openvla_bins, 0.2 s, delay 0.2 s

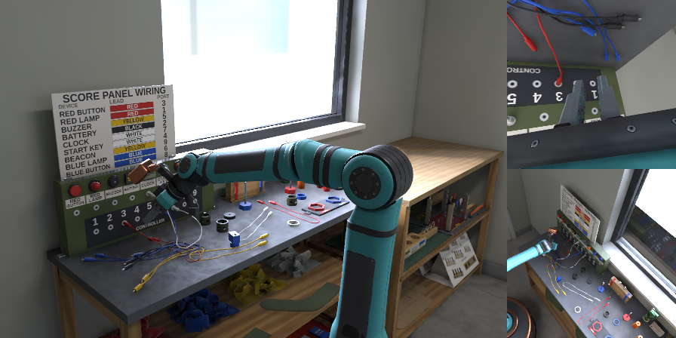R -316 149 1359, -68 65 33, -20 27 -94, 18. Camera 1508, 1 -96 -28

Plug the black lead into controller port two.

125 129 125 130 101 115 41
